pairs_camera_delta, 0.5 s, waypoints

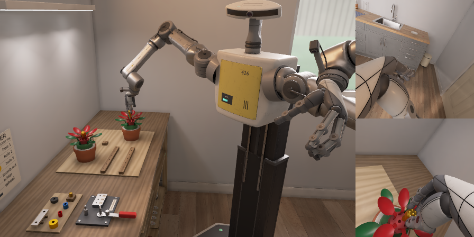R -297 -53 1713, 1 94 34, -43 -31 85, 15, tips 16 34 136, 26 66 136, 6 65 137, -9 28 97. L 252 28 591, -78 62 12, -25 -48 84, 104, tips 9 10 133, 25 -112 135, 6 -113 135, -11 -113 131. Base. Camera 785, 2 -93 -37

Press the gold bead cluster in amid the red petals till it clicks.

R: position x=+0 y=+21 z=+9 rotation rx=-0.1 ry=+0.0 rz=-0.3 grip=-15 thumb thumb_x=+6 thumb_y=+32 thumb_z=-12 index index_x=-3 index_y=-19 index_z=-7 middle middle_x=+0 middle_y=-13 middle_z=-6 ring ring_x=+0 ring_y=+0 ring_z=+0 | L: position x=+0 y=+0 z=+0 rotation rx=+0.0 ry=+0.0 rz=+0.1 | base forward=+0 left=+0 turn_left=+0.0
